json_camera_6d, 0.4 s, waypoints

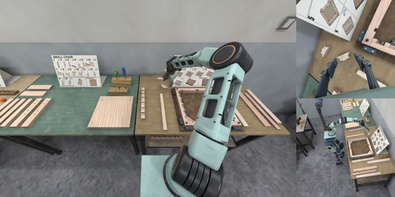R 178 -147 910, 5 30 95, 61 74 -27, 68. Base. Head 0 49. Camera 689, 0 -66 -75
{"arm": {"position": [0.178, -0.147, 0.910], "rotation": [0.788, -0.599, 0.142, 0.613, 0.744, -0.267], "gripper": 0.068}, "base": [0.000, 0.000, 0.000], "head": [-0.001, 0.851]}

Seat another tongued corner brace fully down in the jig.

{"arm": {"position": [0.139, -0.219, 0.973], "rotation": [0.465, -0.876, 0.130, 0.880, 0.441, -0.179], "gripper": 0.068}, "base": [0.000, 0.000, 0.000], "head": [-0.001, 0.849]}
